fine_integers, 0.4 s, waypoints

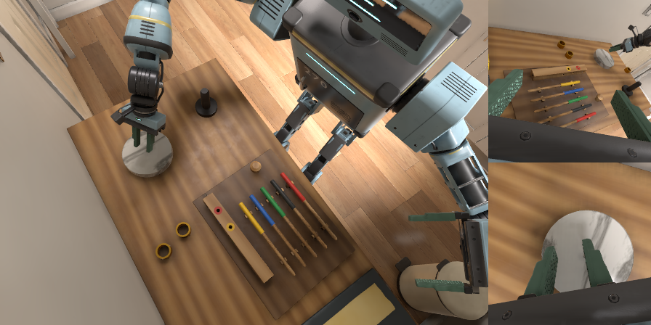R 627 -256 111, 44 21 -87, 40 -92 -2, 32. L 389 404 360, 62 -66 -42, -61 -75 26, 110. Base. Camera 692 192 925, -29 -24 -93, -73 68 5
62726,-25641,11060,-28709,-5871,-7455,3213,38921,40425,36045,21847,-5809,12257,11000,0,0,0

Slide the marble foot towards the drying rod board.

62700,-25558,8871,-28689,-5863,-7513,2913,38906,40434,36059,21847,-5814,12238,11000,-20,-23,0
